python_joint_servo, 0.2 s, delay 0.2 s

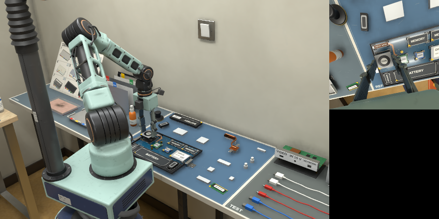R joints -57 52 -47 106 53 47 -8, 478 179 836, 0 0 -100, -18 -98 0, 53. Torso joints 361. Base. Camera -665 -659 1655, 75 49 -45, 52 -85 -6
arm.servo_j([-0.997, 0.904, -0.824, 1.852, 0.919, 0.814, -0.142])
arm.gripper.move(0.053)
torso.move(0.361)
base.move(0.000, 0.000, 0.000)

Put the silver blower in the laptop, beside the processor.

arm.servo_j([-0.972, 0.932, -0.793, 1.848, 0.944, 0.786, -0.155])
arm.gripper.move(0.044)
